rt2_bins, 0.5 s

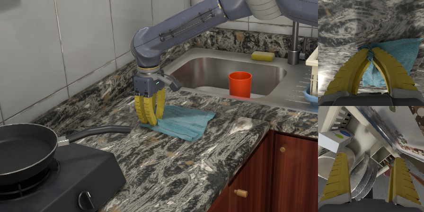R 639 1 1133, 0 0 -100, -3 -100 0, 110. L 523 767 924, -2 1 -100, 79 -61 -2, 3. Camera -750 882 1575, 90 -10 -43, -14 -99 -6

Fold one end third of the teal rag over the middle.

0 128 128 128 128 128 128 0 128 127 146 158 167 131 244
